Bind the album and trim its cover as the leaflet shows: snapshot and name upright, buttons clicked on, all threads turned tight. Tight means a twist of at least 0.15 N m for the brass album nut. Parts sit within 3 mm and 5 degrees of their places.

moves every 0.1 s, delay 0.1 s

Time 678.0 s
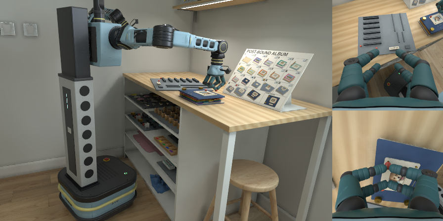C517 R567560549498600500420499441003t519491609i519510609m481506607r481494607e500495516 L461506648568573501502500400033t518524631i519475631m481476631r481524631e376461708

hold
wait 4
R498498501
hold
R498498501
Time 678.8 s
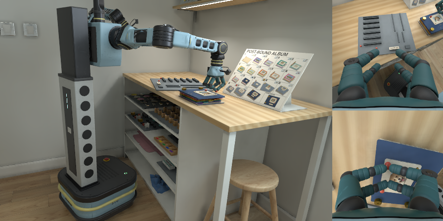C517 R567560549499600500420499441003t519491609i519510609m481506607r481494607e500495516 L461506648568573501502500400033t518524631i519475631m481476631r481524631e376461708

R498499501
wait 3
R498502500500500499500
R498505499
R497507499
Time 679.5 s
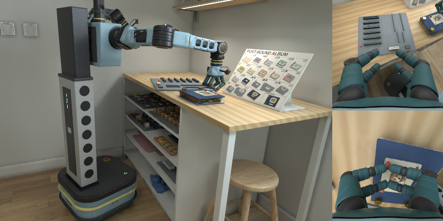C517 R567560549499600500420499441003t519491609i519510609m481506607r481494607e499495515 L461506648568573501502500400033t518524631i519475631m481476631r481524631e376461708

R498507499
R499506500
R499506500
R498506500
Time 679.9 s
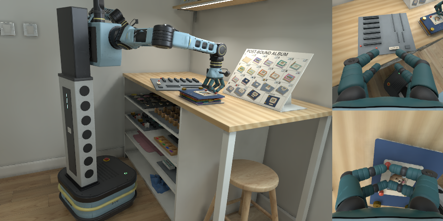C517 R567563549499600500420499441003t519491609i519510609m481506607r481494607e499495516 L461506648568573501502500400033t518524631i519475631m481476631r481524631e376461708

R498507500
hold
hold
R499502500t500503500i500495498m500498499r500502499
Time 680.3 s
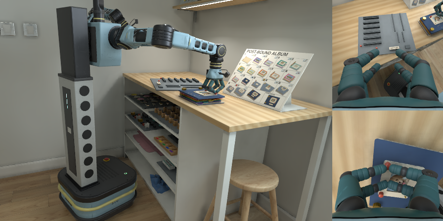C517 R567564549500600500419500441003t519491608i519510608m481506607r481494607e500495516 L461506648568573501502500400033t518524631i519475631m481476631r481524631e376461708

R499499500
R499497500
R499497500
R498497500
